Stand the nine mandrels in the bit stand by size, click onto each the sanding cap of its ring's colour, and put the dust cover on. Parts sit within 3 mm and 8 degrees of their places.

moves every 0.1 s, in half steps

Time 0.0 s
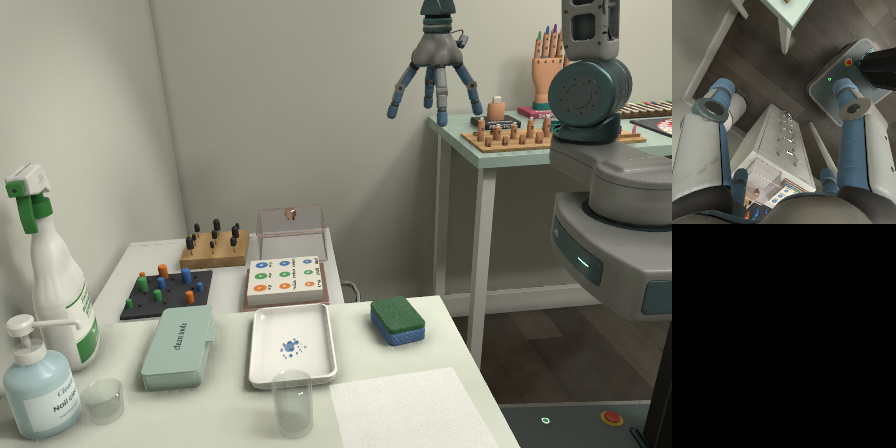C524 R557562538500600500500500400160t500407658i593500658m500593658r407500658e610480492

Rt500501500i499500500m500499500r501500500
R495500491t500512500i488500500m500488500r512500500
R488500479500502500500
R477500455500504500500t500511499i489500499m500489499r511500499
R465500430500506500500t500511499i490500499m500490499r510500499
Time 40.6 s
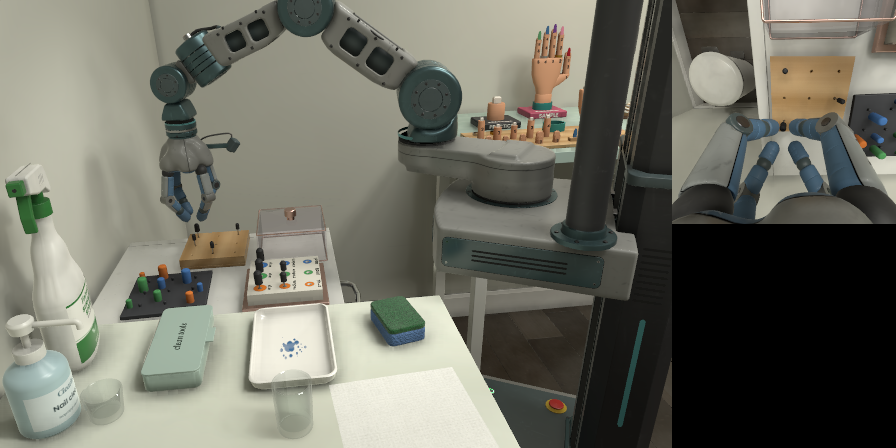C524 R428604503500600500435500424024t500478658i522500658m500522657r478500657e493507499

R502542499
R500524500t500506500i495500500m500495500r505500500
R500510500t500506500i495500500m500495500r505500500
Rt500506500i495500500m500495500r505500500
Rt500506500i495500500m500495500r505500500
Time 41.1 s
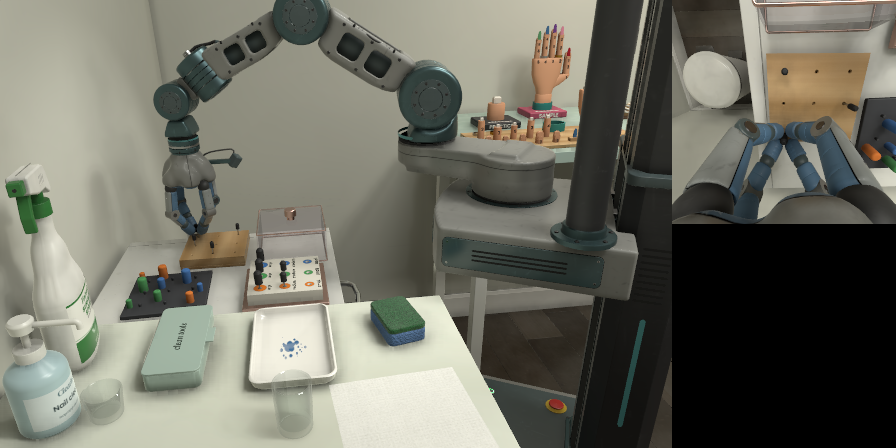C524 R428610503500600500435500424009t500487658i515500658m500515657r485500658e491510499

R500496500t500502500i495500500m500499500r505500500
R500482500i494500500r500500499
R502462499i494500499m500500499r500500499
R509434495t500507497i494500497m500492497r508500497
R520416484t500510495i491500494m500487494r514500494e538460499
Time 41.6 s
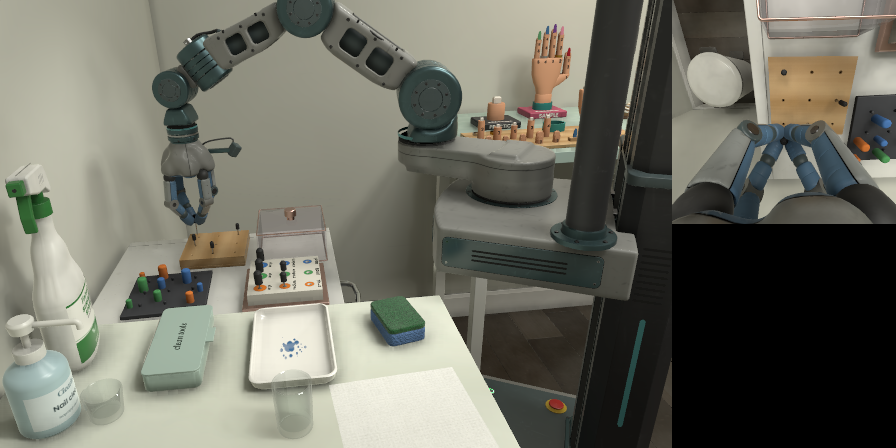C524 R429602503500600500435500424007t500489658i511500659m500515658r485500658e494506499

R544428464t500510495i489500493m500486494r515500493e552450491
R568454447t500510494i488500492m500485492r516500491
R583480435t500511494i487500492m500484492r517500491
R588494431499498498500i486500492m499483491r518500490
R588500433
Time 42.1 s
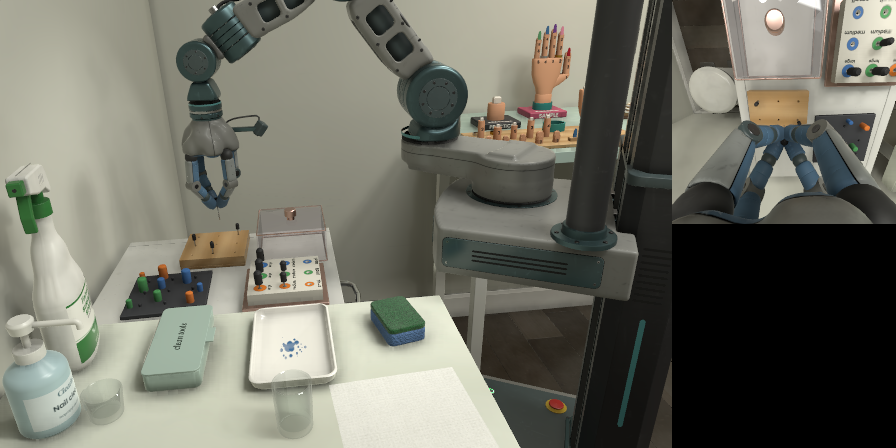C524 R446591489499600500435500424005t500490658i510500657m500514658r487500658e510492494

R588500431m499484491r517500491
R587500429m499484491
R587500429499498498500
R584508433
R578518439
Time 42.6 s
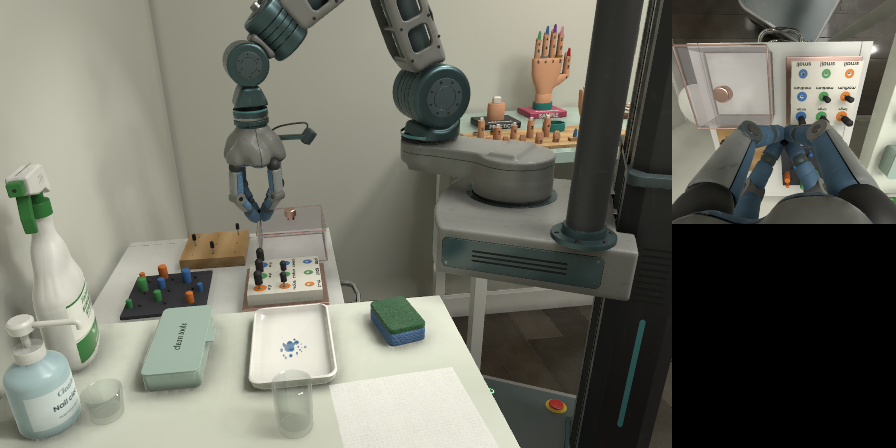C524 R470592471500600500436500423005t500490658i510500657m500514658r487500658e525484489

R555526458
R530526478t500509496i489500494m499486493r515500492
R510518492t500508496i490500495m499487494r514500493
Ri491500495m499488494r513500493
R500500500m498488494
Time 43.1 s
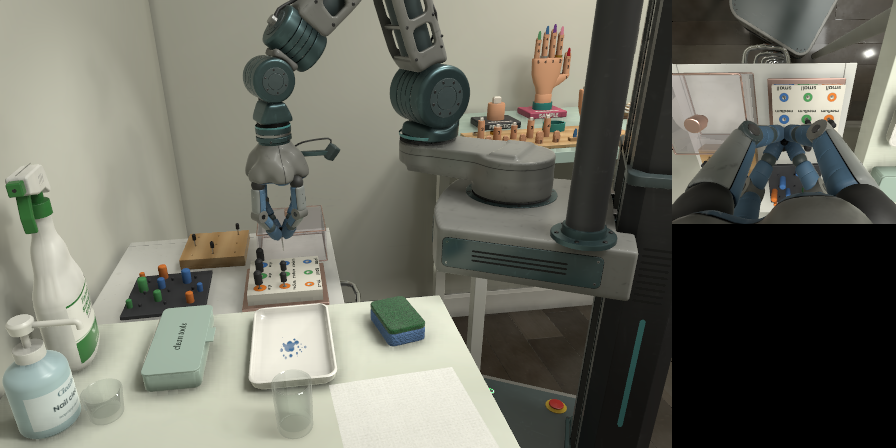C524 R478597465500600500436500423005t500490658i511500657m500514658r486500658e526484487

Rm498487493
R500502500m498487493
R500510500i491501495m498487493r514501493
R500522500i491501495m498487494r514501493
R499532498i491501495m498487494r514501493
R499536498i491501495m498487494r514501493
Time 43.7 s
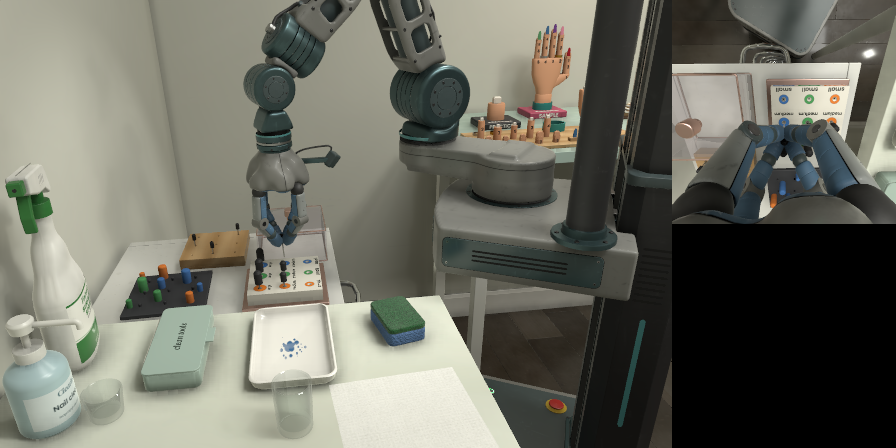C524 R478601465501600500436500423005t500490658i511500657m500514658r486500658e524485486

R500528500i491501495m498487493r514501493
R501516502i491501495m498487493r514501492
Ri491501495m498487493r514501492
R500502500t499508496i491501495m498487493r514501492
Rt499508496i491501495m498487493
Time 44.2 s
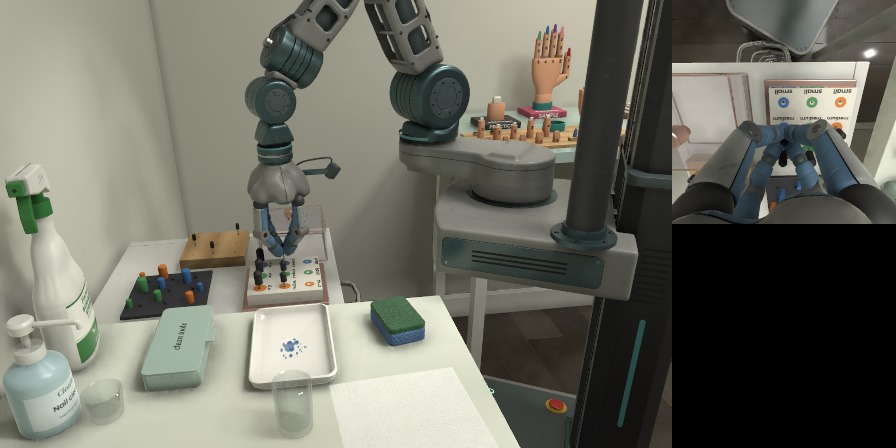C524 R478606465500600500436500423005t500490658i511500657m500514658r487500658e521486484

Rt499508496i491501495m498487493
R500500500t499508496i491501495m498487493r514501492
R500508500i491501495m498487493r514501492
R500516500i491501495m498487493r514501492
R500516500i492501495m498487493r514501492
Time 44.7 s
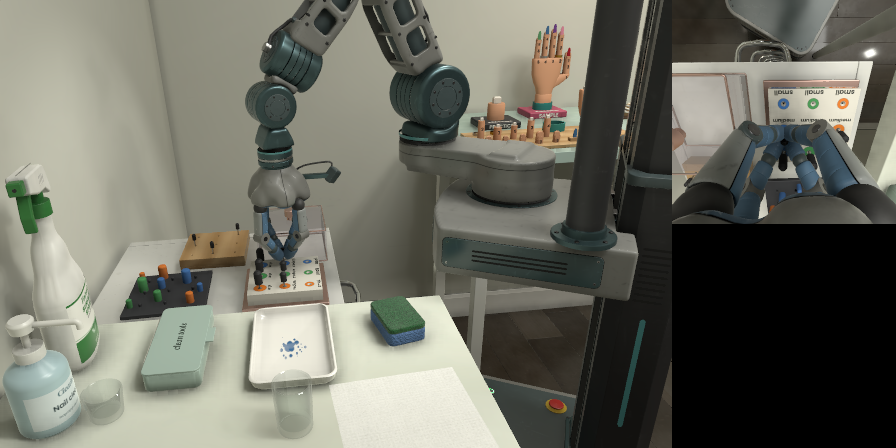C524 R478608465500600500436500423005t500490658i511500657m500514658r487500658e520487484

R500510500t500506497i494501497m498490495r511501495
Rt500502499i498500499m499497498r504500498
R500498500t500499500i501500500m500501500r499500500
R500484500t500497500i503500500m500503500r497500500
R496468501t500495500i505500500m500505500r495500500
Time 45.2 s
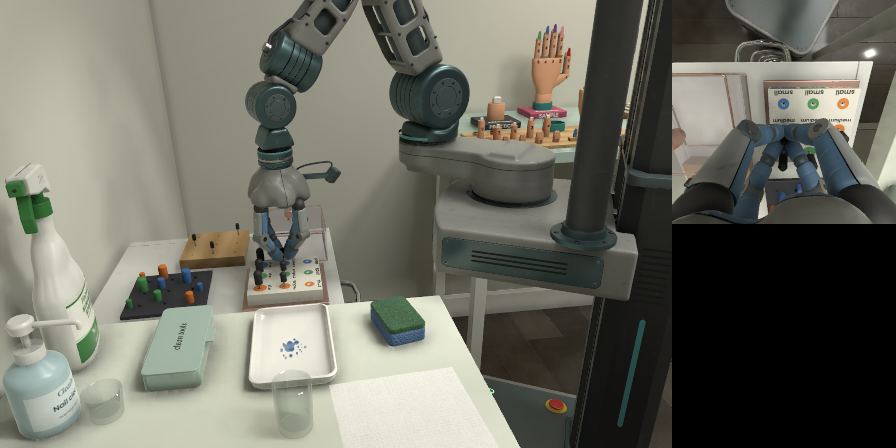C524 R478606465500600500436500423010t500488658i513500657m500517658r484500658e520487484

R480450510t500487499i511500500m500511499r489500499
R459442522t500490499i508500500m500507499r493500499
R433458533m500502500r497500500
R415480542t500499500i502500500m500499500
R408494545r501500500
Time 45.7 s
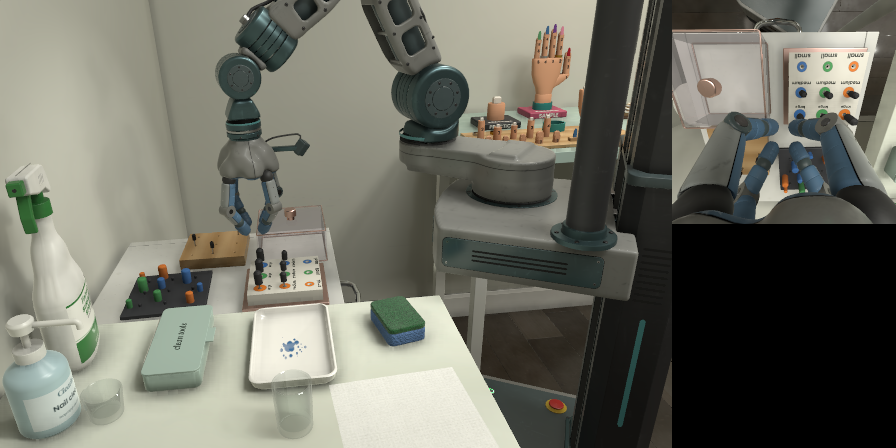C524 R462596472501600500436500423027t500477657i522500657m500523658r477500658e519487488

R409500547
R410502546501502502500
R415506542
R437508532
R462512518
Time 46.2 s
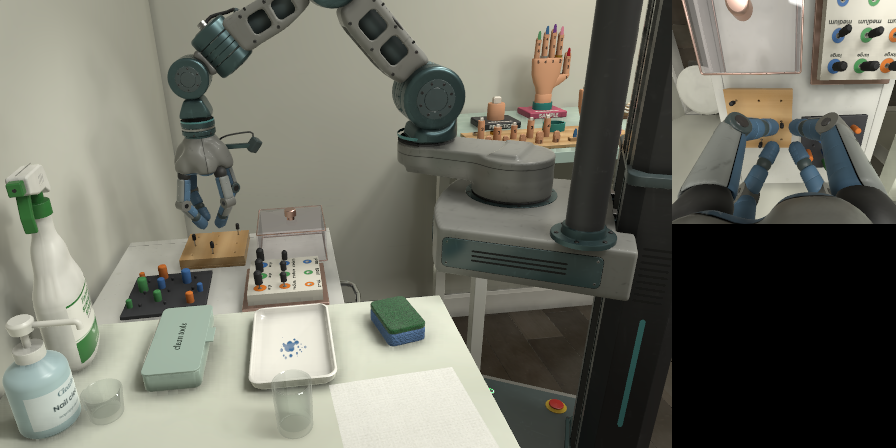C524 R442598482501600500435500424026t500477657i522500657m500523658r478500657e504495490

R484508508
R494502502
hold
hold
R500516500
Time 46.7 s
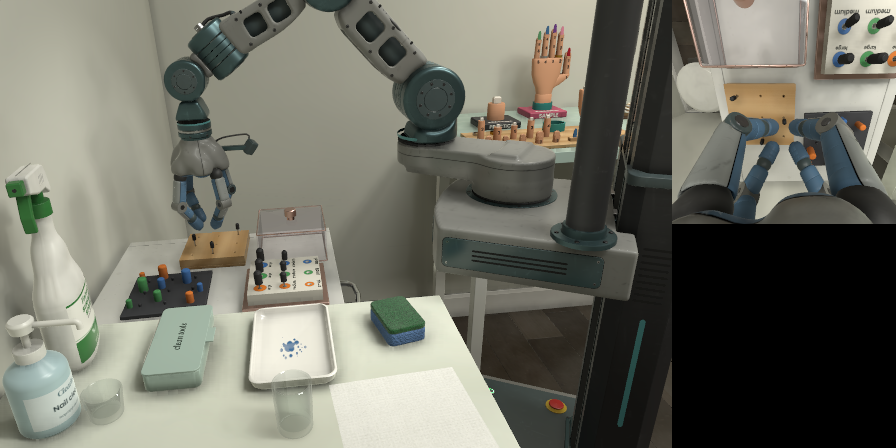C524 R440599483500600500435500424026t500477657i522500657m500523658r478500657e502497490

R500534500
R500548500
R500552500t500505500i495500500m500495500r505500500
R503542501
R503526501t500505500i495500500m500495500r505500500
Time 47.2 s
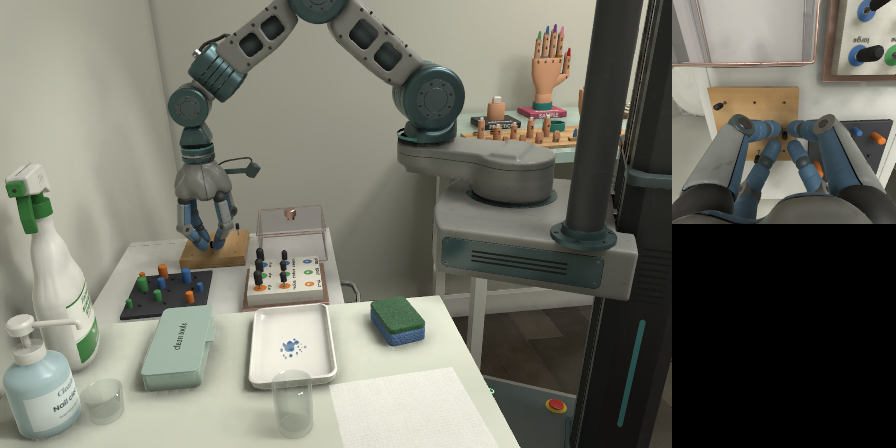C524 R440610483500600500435500424018t500482657i518500658m500519658r482500657e498501489

R500510500t500505500i495500500m500495500r505500500
Rt500505500i495500500m500495500r505500500
Rt500505500i495500500m500495500r505500500
R500496500t500505500i495500500m500495500r505500500
R500482500t500505500i495500500m500495500r505500500
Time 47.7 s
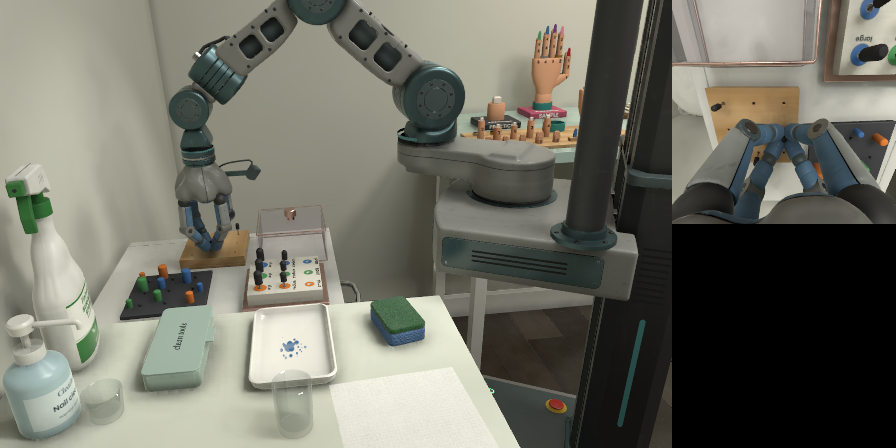C524 R440610483500600500435500424006t500488658i512500658m500513658r487500658e497502489

R502464499t500506500i494500500m500494500r506500500
R509436495t500504498i494500497m500494497r505500497
R520416484t500507495i488500492m500487492r512500492
R544428464t500511491i481500487m500481487r518500487e559458497
R570456446t500512492r518500488
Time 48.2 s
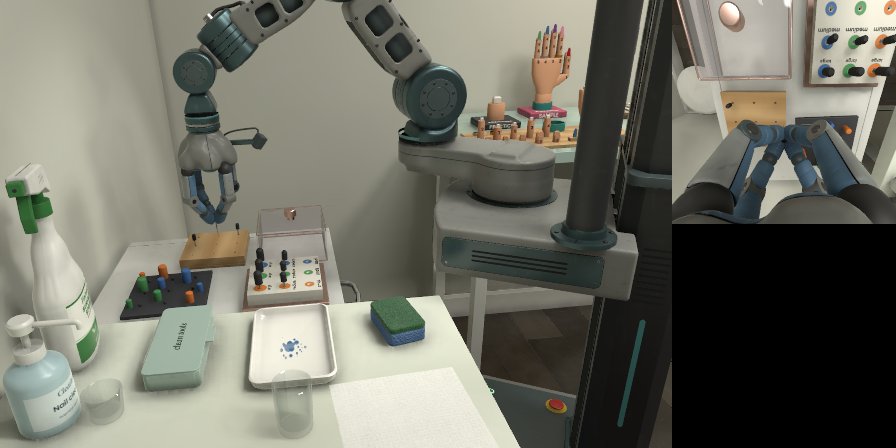C524 R447594478499600500435500424002t500490657i510500657m500511657r489500657e507493489

R585480436t500511494r517500490
R588492431i483500490
R587500429
R588500431499498498500
R589500430
